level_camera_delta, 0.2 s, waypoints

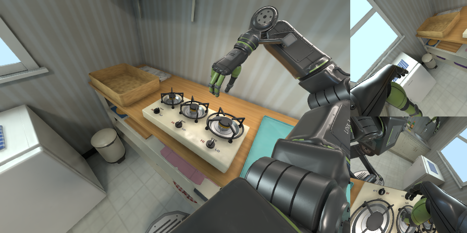R 177 231 390, 0 100 -1, -89 0 -45, 39, tips 15 20 124, 23 74 125, 6 74 125, -10 40 66, -22 39 59. L -478 70 -45, 0 100 0, 52 0 -85, 96, tips 15 12 123, 21 -106 124, 4 -106 125, -13 -107 122, -28 -104 102. Base. Head -32 43. Camera 1360, 0 68 73, 100 0 0

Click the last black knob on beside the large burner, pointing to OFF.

R501501501500500500501t500500500i500500500m500501500r500500500l500500500 L499500500 B499500500 E502500
